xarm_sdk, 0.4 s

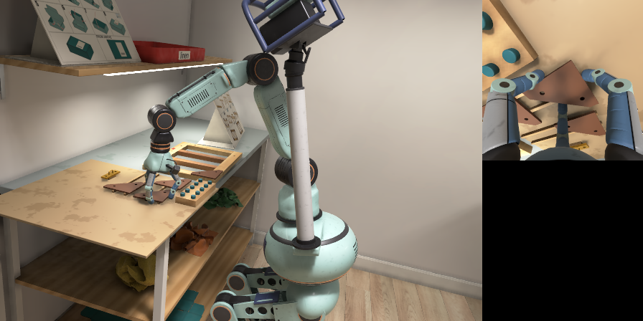R 372 263 24, 0 0 -100, 87 50 0, 68, tips 0 -41 147, 36 21 147, -37 21 147. Base. Camera -142 1296 534, 23 -92 -31, -95 -27 12
arm.set_servo_cartesian([372.2, 263.1, 23.7, -179.9, -0.2, 119.8])
arm.set_gripper_position(404)
arm.move_thumb(0.0, -40.8, 147.0)
arm.move_index(36.3, 20.9, 146.9)
arm.move_middle(-37.0, 21.4, 147.1)
base.move(0.0, 0.0, 0.0)

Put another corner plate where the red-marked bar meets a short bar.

arm.set_servo_cartesian([372.3, 263.1, 31.5, -179.9, -0.2, 119.8])
arm.set_gripper_position(311)
arm.move_thumb(0.0, -36.8, 146.0)
arm.move_index(29.3, 16.9, 144.9)
arm.move_middle(-30.0, 17.4, 145.1)
base.move(0.0, 0.1, 0.0)
